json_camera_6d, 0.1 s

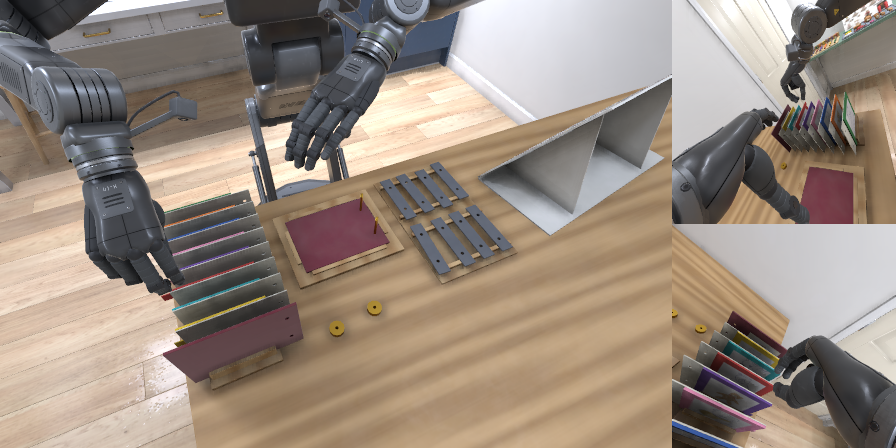R -218 63 463, 6 71 70, 39 63 -67, 11, tips 15 34 124, 24 60 126, 6 60 125, -10 40 66, -22 39 60. L -22 -117 540, -24 78 58, 49 -42 76, 96, tips 14 27 114, 21 -121 114, 4 -122 116, -13 -123 112, -29 -118 91. Base. Camera 556, 0 -62 -79
{"right": {"position": [-0.218, 0.063, 0.463], "rotation": [0.920, -0.310, 0.241, 0.388, 0.629, -0.674], "gripper": 0.011, "thumb": [0.015, 0.034, 0.124], "index": [0.024, 0.060, 0.126], "middle": [0.006, 0.060, 0.125], "ring": [-0.010, 0.040, 0.066], "little": [-0.022, 0.039, 0.060]}, "left": {"position": [-0.022, -0.117, 0.540], "rotation": [-0.837, -0.469, 0.283, 0.493, -0.421, 0.761], "gripper": 0.096, "thumb": [0.014, 0.027, 0.114], "index": [0.021, -0.121, 0.114], "middle": [0.004, -0.122, 0.116], "ring": [-0.013, -0.123, 0.112], "little": [-0.029, -0.118, 0.091]}, "base": [0.000, 0.000, 0.000]}

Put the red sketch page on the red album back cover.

{"right": {"position": [-0.218, 0.075, 0.477], "rotation": [0.916, -0.316, 0.245, 0.396, 0.627, -0.670], "gripper": 0.011, "thumb": [0.015, 0.034, 0.124], "index": [0.024, 0.060, 0.126], "middle": [0.006, 0.060, 0.126], "ring": [-0.010, 0.040, 0.066], "little": [-0.021, 0.039, 0.059]}, "left": {"position": [-0.022, -0.117, 0.540], "rotation": [-0.836, -0.469, 0.283, 0.494, -0.421, 0.761], "gripper": 0.096, "thumb": [0.015, 0.028, 0.113], "index": [0.021, -0.121, 0.114], "middle": [0.004, -0.121, 0.116], "ring": [-0.013, -0.123, 0.112], "little": [-0.029, -0.119, 0.090]}, "base": [0.000, 0.000, 0.001]}
